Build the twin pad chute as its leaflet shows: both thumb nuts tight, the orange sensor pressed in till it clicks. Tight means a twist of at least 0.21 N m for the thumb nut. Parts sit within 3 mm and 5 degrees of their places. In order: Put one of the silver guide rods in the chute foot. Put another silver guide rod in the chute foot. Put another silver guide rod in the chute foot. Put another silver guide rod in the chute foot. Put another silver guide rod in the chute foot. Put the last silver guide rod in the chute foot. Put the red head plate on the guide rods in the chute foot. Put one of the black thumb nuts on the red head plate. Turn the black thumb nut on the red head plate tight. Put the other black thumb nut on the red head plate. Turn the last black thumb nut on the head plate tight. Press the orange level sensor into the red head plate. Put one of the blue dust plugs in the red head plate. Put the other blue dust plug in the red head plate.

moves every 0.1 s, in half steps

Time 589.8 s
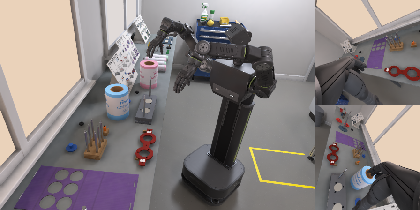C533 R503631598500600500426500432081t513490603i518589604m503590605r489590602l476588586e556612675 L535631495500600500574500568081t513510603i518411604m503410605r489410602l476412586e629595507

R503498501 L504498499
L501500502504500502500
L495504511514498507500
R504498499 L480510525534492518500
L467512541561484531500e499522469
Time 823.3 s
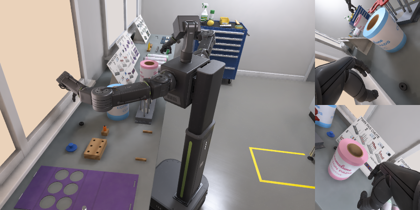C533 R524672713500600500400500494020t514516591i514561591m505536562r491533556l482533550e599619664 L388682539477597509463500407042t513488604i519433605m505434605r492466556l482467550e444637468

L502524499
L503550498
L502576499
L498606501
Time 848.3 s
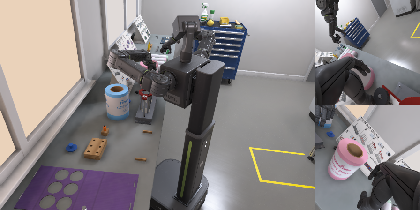C533 R524672713500600500400500494020t514516591i514561591m505536562r491533556l482533550e599619664 L498684637500600499455499411049t503494603i520432605m505432605r491466555l482467550e448624555

L531498499t511489501
L528498488t512492501
L519500478t508499501
L508500473t502503500
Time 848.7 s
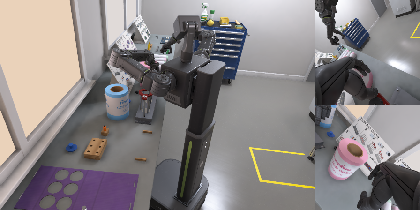C533 R525672713500600500400500494020t514516591i514561591m505536562r491533556l482533550e599619664 L503684636500600500455500410040t515485604i520432605m505432605r491466555l482467550e449623556

L499500469t499505500
L492498469t498505500
L484500472t497507501
L479500476t495509501
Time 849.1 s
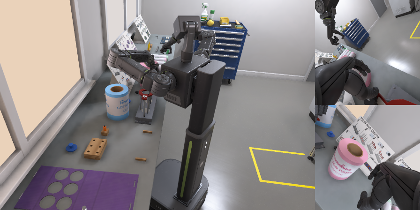C533 R525672713500600500400500494020t514516591i514561591m505536562r491533556l482533550e599619664 L502684632500600500456500410041t517485604i520432605m505432605r491466555l482467550e447622553

L473500484t494510500
L472500494t493508500
L474500505t492506499
L481500515t492502499
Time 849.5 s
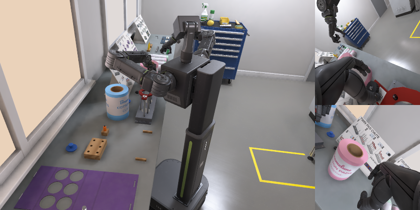C533 R524672713500600500400500494020t514516591i514561591m505536562r491533556l482533550e598619664 L497684631500600500456500410052t512496604i520432605m505432605r491466555l482467550e445623550

L493500522t493498499e507506514
L502498525t496496500e513500520
L503498519t499494500
Lt501492501
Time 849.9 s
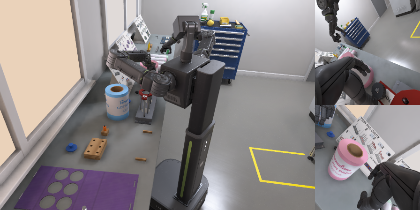C533 R524672713500600500400500494020t514516591i514561591m505536562r491533556l482533550e599619664 L496684635500600499456499410054t506498603i520432605m505432605r491466555l482467550e447624552

Lt504490501
L504498499t506489501
Lt507488501
Lt509488500
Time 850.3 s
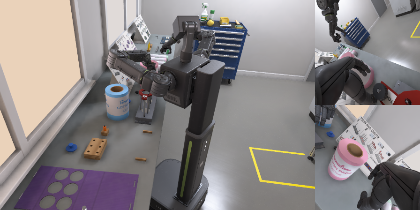C533 R524672713500600500400500494020t514516591i514561591m505536562r491533556l482533550e599619664 L496684635500600500455500411050t506494604i520432605m505432605r491466555l482467550e447624553

Lt510488500
Lt511489500
Lt512490500
Lt511494500
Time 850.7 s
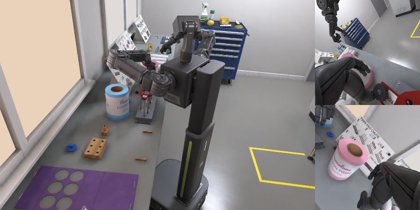C533 R524672713500600500400500494020t514516591i514561591m505536562r491533556l482533550e599620664 L496684636500600500455500411043t508487604i520432605m505432605r491466555l482467550e447624553

L508498497t512495500
L514496503t513496500
L520496508t514497500
L527496508
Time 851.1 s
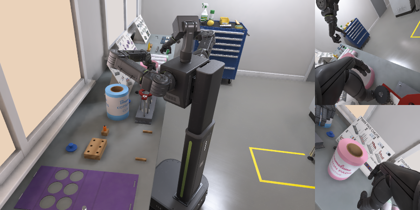C533 R524672713500600500400500494020t514516591i514561591m505536562r491533556l482533550e599620664 L497684637500600500455500411040t509484604i520432605m505432605r491466555l482467550e448624554

L533496502t515498500
L531498492t513503500
L521498484t502505500
L509500477t493506501
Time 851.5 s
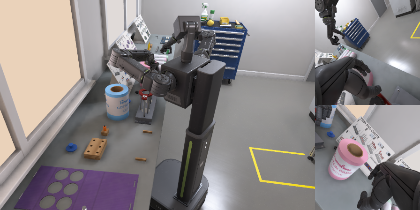C533 R525672713500600500400500494020t514516591i514561591m505536562r491533556l482533550e599619664 L502684636500600500455500410041t523486604i520432605m505432605r491466555l482467550e450623556

L503500472t490505501
L497500471
L492498469t494504500
L481498472t494507500
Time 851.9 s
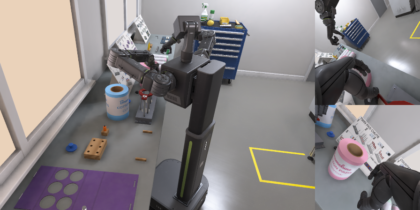C533 R525672713500600500400500494020t514516591i514561591m505536562r491533556l482533550e599619664 L502684632500600500456500410040t517484605i520432605m505432605r491466555l482467550e448622553

L474500479t493508500
L471500488t492509499
L471500500
L477500513t491505499
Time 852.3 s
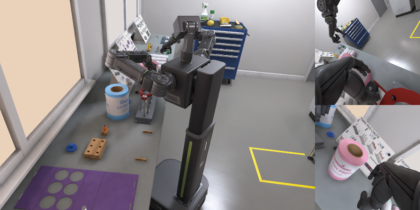C533 R524672712500600500400500494020t514516591i514561591m505536562r491533556l482533550e598619664 L497684630500600500456500410050t512495604i520432605m505432605r491466555l482467550e445623550

L487496516t497500500i500504500m500504500
L496480512t501491501i500503500m500503500e506490506
L499468503501496502500t504477498i499508499m500508498r500500498l501500498
L499468491503482501500t504463493i499513497m500512496
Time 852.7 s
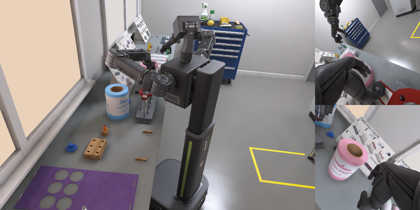C533 R524672713500600500400500494020t514516591i514561591m505536562r491533556l482533550e599619664 L496681633500600500457500410034t512484604i519438605m505437604r491466554l482467549e446622550

L498480479500466500500t504466491i499514497m500513496r500500498
L498494468500446500500t500509502i501495501m500496502r500500502l500500501
L498504465500430500500r500500502
L500518474500422500500m500490503
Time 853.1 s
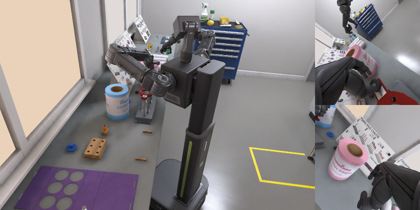C533 R525672713500600500400500494020t514516591i514561591m505536562r491533556l482533550e599619664 L496680628500600500488500401031t513481604i520437605m505438605r492466555l482467549e447615548

L500526486502426499500l500500501
L501526494500440500500t500503500
L499518498501458502500t500491500i500504500m500504500
Lt500492500i500510500m500510500
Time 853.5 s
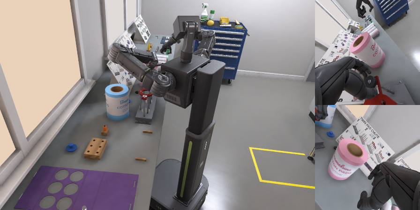C533 R525672713500600500400500494020t514516591i514561591m505536562r491533556l482533550e599619664 L495684627500600500521500402032t513482605i520437605m505437605r492466555l482467550e450615552

Lt500488500i500512500m500512500
L502500496500498500500t500498499i500506500m500505500
Lt501487496i499502499m500502498r500500499l500500499
Lt502474490i498507497m500508495r500500497l501500498
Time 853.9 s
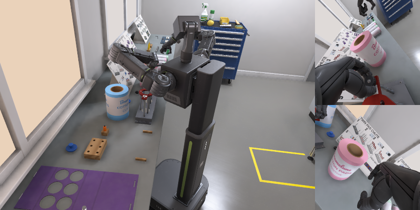C533 R524672713500600500400500494020t514516591i514561591m505536562r491533556l482533550e599619664 L496685627500600500523500403023t513478604i520443605m505442605r492466555l482467549e450615553

Lt504465484i498513495m499514493
Lt504467485l501499498
L500498500500508500500t504467485i498516494m500516493r500500498l501500498
L500498500500532500500r500500498
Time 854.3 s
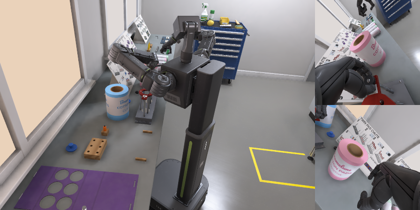C533 R525672713500600500400500494020t514516591i514561591m505536562r491533556l482533550e599619664 L496685627500600500521500402021t513477604i520444605m505443604r492466552l483467547e450615553

L500498500500556500500r500500498l500500498e482500476
L500498500502574499500i497515495r500500498l500500498
L502498499502580499500
L503498501502580499500i498514495r500500498l500499498
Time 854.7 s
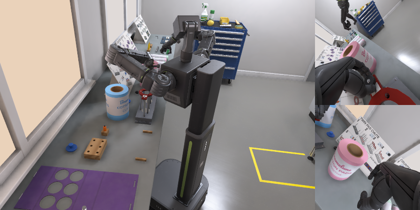C533 R524672713500600500400500494020t514516591i514561591m505536562r491533556l482533550e599619664 L496685627500600499479499402021t514477604i519444605m506443604r492466550l482467545e447616549

L503498501502580499500
L503498501502580499500
L503498501502574499500t502466484m499514494r500499499l500499499
L504498499503552498500
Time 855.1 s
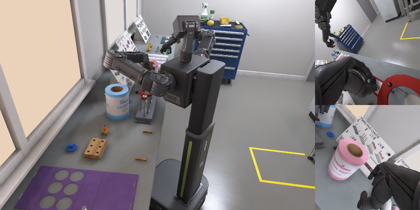C533 R524672713500600500400500494020t514516591i514561591m505536562r491533556l482533550e599619664 L495685627499600499439499421021t516478604i520444604m505444604r492466548l482466543e444622548

hold
hold
Lt498465484m500513495r500499499
hold
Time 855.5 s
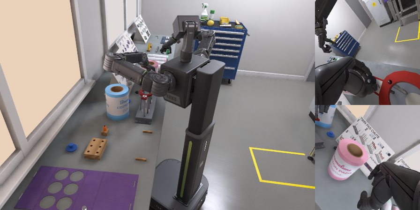C533 R524672713500600500400500494020t514516591i514561591m505536562r491533556l482533550e599619664 L495685627500600500434500425021t516478605i520444604m505445604r492465548l482465543e443626548

hold
L504498499500514500500
L506498501500534500500
L508498502500550500500
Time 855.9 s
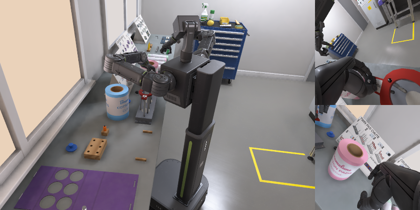C533 R524672713500600500400500494020t514516591i514561591m505536562r491533556l482533550e599619664 L495685627500600500426500433021t516478605i520445604m506445604r492464547l482465543e443628548

L509498503499558498500
L511498502500562500500t497465484i498513496r499499500e519542536
L511498502500564500500e524538539
L513498501502564499500t494464483m499511495e525532541
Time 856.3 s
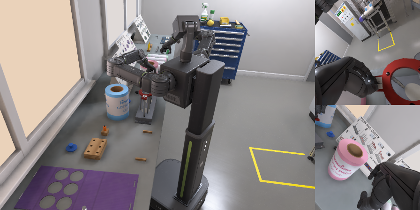C533 R524672713500600500400500494020t514516591i514561591m505536562r491533556l482533550e599619664 L496685628499600500407499463020t519479605i519445605m506447604r491464547l482465543e445636553

L514498500501562497500e529524543
L514498500501548497500t492464483m499509496e526516536
Le518510524
Lt489464483
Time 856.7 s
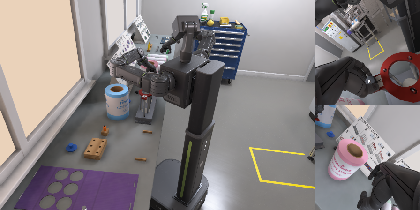C533 R524672712500600500400500494020t514516591i514561591m505536562r491533556l482533550e599619664 L496685628500600500401500486019t521479605i519446604m504448604r491464547l482465543e449638557

L511498502500506500500
Lt487463482i500511496m501507496
L511498502
Lt492473490i500507498m501505498
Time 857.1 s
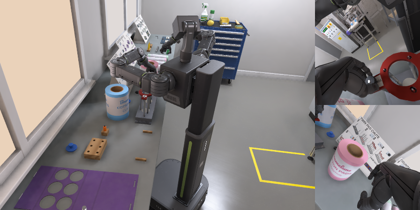C533 R524672712500600500400500494020t514516591i514561591m505536562r491533556l482533550e599619664 L496685628500600500401500487019t520479605i520447604m504448604r491464547l482465543e449639558

Lt497494499i499501500m500501500
Lt500501500i498499500m500499500
Lt499501500i499498500
Lt498499499i499496500m499497500
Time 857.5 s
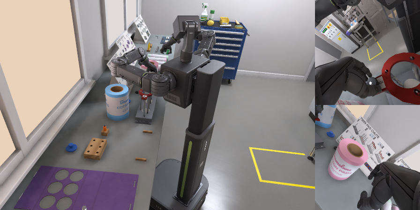C533 R525672713500600500400500494020t514516591i514561591m505536562r491533556l482533550e599619664 L497684628500600500401500488027t524486605i519445604m504447604r491464547l482465543e449639558

Lt497498499i500496500m499497500
Lt494501500i500492501m500492501r500500501l500500501
Lt492502500i501492501m501491501r500502505l501502502
Lt488501500i501495501m502492501r500501503l500502504
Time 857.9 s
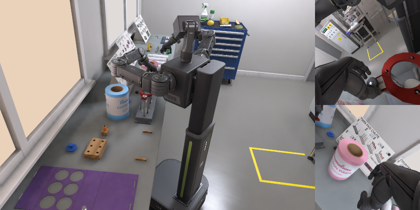C533 R525672713500600500400500494020t514516591i514561591m505536562r491533556l482533550e599619664 L497685628500600500401500488038t519489605i519437605m504439605r491465550l482466544e449639558

Lt489499499i501498500r500502505l500501503
Lt490497499i500499500r500501504l500500502
Lt493496499i500499500m500499500l501500501
Lt496496499l501500501
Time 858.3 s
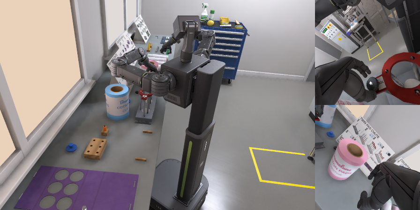C533 R524672713500600500400500494020t514516591i514561591m505536562r491533556l482533550e599619664 L497685628500600500401500488039t508487604i520436605m505436605r491466554l482467547e449639558

Lr500500501l500500501
Lt501497500l500500501
Lt502497500l500500501
Lt503498500i500501500r500500501l501500502
L501498497500490500500t504495500i500502500m500501500
L499498496500474500500t505485498i499507499m500506499r500500498l501500500
L498498494500450500500t505475494i499512498m500511497l500500498
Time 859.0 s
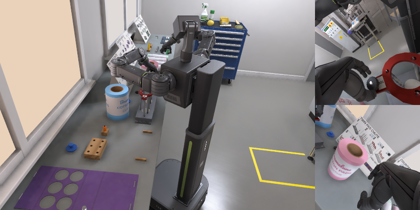C533 R524672713500600500400500494020t514516591i514561591m505536562r491533556l482533550e599619664 L497685629500600500402500483035t509485604i520438605m505437605r491466555l482467549e449639557

L497498492500424500500t505472492i499512497m500512496
L499498491500406500500t505501501i501496501m500497501r500500501l500500501e472446454
L503496491502400499500t507505502i501492502e482420459
L504496492502412499500t510508502i501492501m500491503
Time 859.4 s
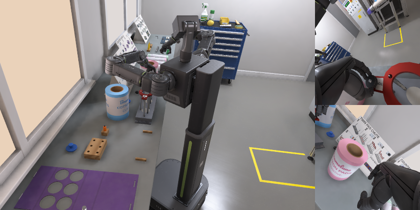C533 R524672713500600500400500494020t514516591i514561591m505536562r491533556l482533550e599619664 L496685628499600499422499438029t508482604i520440605m505441604r491466555l482467549e444630550

L502496492502430499500t507501501i500500501m500499501r500500501l500500501
L499496496502456499500t502497500i500506500m500507501
L496498498t499497500i500510500m500509500
Lt499486497i499505498m500504498r500500499l500500499
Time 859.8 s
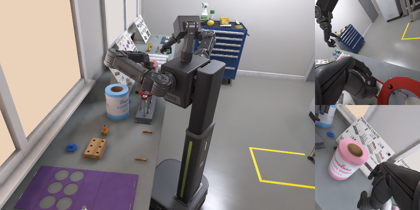C533 R525672713500600500400500494020t514516591i514561591m505536562r491533556l482533550e599619664 L496685628500600500445500416027t515483605i520443606m505444606r491466556l482467550e445620548

Lt500475493i499508497m500507496r500500497l501500498
Lt502467487i498511495m500510494
Lt502468487i498513496m500512495l501499498
L503498501500516500500t502468486i498514495m499513494r500500498l501500498
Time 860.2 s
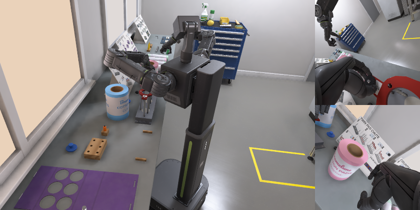C533 R524672712500600500400500494020t514516591i514561591m505536562r491533556l482533550e599619664 L496685627500600500446500416021t515478604i520445605m505444604r492467553l482467548e445620547

L504498502500540500500r500500498
L504498502500558500500t501468486r500500498l500500498
L505498504502568499500r500500498l500500498
L507498503502572499500e509562528
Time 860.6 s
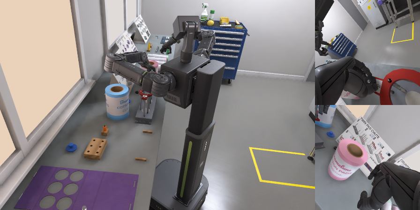C533 R524672712500600500400500494020t514516591i514561591m505536562r491533556l482533550e599619664 L496685628499600499425499434019t520478604i519445604m503447603r492467551l482467545e444629549

L509496503502574499500t495468486m501510496r500500498l500500498
L511496502502574499500
L513496501501572497500t489469486m501508497r500499498l500499499
L512496499501556497500
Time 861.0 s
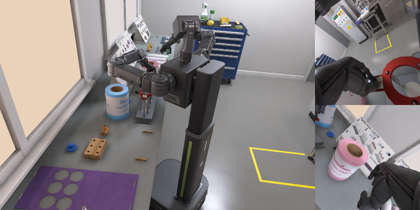C533 R524672713500600500400500494020t514516591i514561591m505536562r491533556l482533550e599619664 L496685628499600500405499470016t526477603i519446604m503450603r492467549l482467544e447637555

L511496498501534497500t484468485m501505497
L509496499502516499500
Lt483469485m501506497r500499499l500499499
Lt483470485i500509497
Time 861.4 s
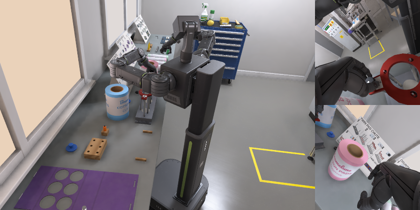C533 R524671712500600500400500494020t514516591i514561591m505536562r491533556l482533550e599619664 L496685627500600500401500483014t525475603i519449603m504449603r492466548l482466543e449639557

hold
Lt488479492i500505498m500505497
Lt496495499i499501499m500501499
Lt500501500i499499500m500499500
Lt499501500i499498500m500498500
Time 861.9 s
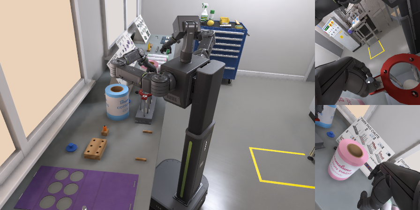C533 R524672712500600500400500494020t514516591i514561591m505536562r491533556l482533550e599619664 L497685628500600500401500484017t527478604i519448603m504449603r492465547l482465542e449639557

Lt498500500i499497501m500497501
Lt497499500i500497501m500497501
Lt494504500i500492501m500492501r500500501l500501501
Lt490506501i501491501m501491501r500501503l500501503
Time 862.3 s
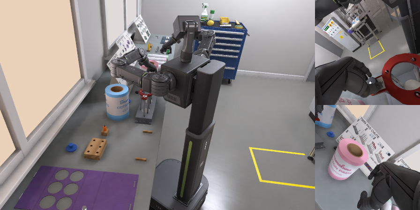C533 R525672713500600500400500494020t514516591i514561591m505536562r491533556l482533550e599619664 L497685628500600500401500484025t529482603i519444604m504444604r492465547l482465543e449639558

Lt487507501m501492501l500502505
Lt483504500i501496501r500501506
Lt486501500i500498501
Lt487499499m500499500l501500501
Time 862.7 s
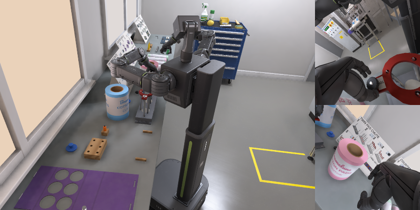C533 R525672713500600500400500494020t514516591i514561591m505536562r491533556l482533550e599619664 L497685628500600500401500484040t512489604i520436606m505436605r492466553l482467547e449639558

Lt493498499i500499500r500500502l501500503
Lt502498500l501500501
Lt506498501l500500502
Lt507499501
